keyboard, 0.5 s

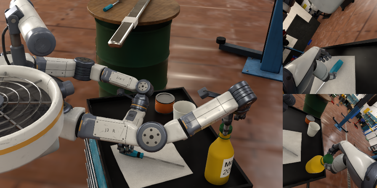R 290 690 883, -1 100 3, 25 -2 97, 30, tips 15 23 124, 23 68 125, 5 68 125, -10 43 56, -22 42 51. L -26 868 984, 7 98 -19, 55 13 82, 53, tips 15 -12 124, 21 -81 125, 4 -80 125, -13 -80 121, -27 -82 109. Camera 1829, 1 54 84, 100 -3 0

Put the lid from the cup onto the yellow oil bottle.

R> x15 thumb -2 0 1 L> a30 r56 w46 q5 x1
